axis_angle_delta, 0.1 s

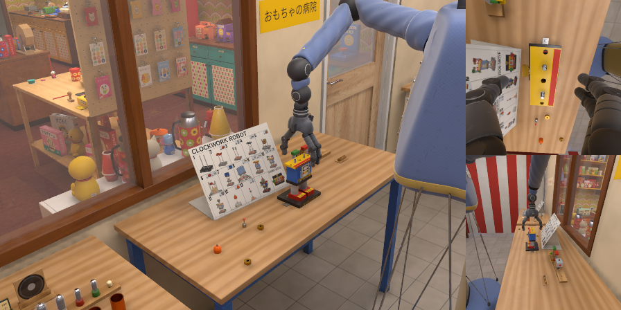R 581 -237 197, 1 0 -100, -95 31 -1, 131, tips 0 -78 177, 15 75 178, -15 75 178. Base. Camera 20 1373 1000, 43 -80 -42, -89 -46 -5

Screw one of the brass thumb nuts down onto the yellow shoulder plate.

position: 0.0 0.0 1.8; rotation: -0.55 0.82 -0.14 0.1; gripper: 11.4; thumb: 0.0 0.6 0.0; index: 0.0 -1.2 0.0; middle: 0.0 -1.3 0.0
base: 0.0 0.0 0.0
